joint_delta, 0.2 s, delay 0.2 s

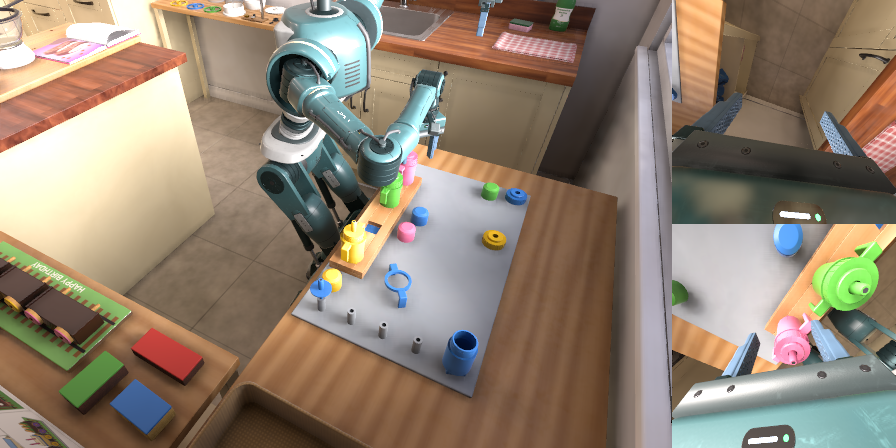R joints 76 39 -77 126 -96 100 136, 342 -118 145, -1 0 -100, -78 -63 1, 72. L joints -22 126 27 89 123 -91 15, 430 416 340, 0 0 -100, 0 100 0, 110. Torso joints 366. Base. Camera 441 -1120 791, -23 70 -68, 95 32 0

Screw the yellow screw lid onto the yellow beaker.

R481565497335463453200500 B500500500
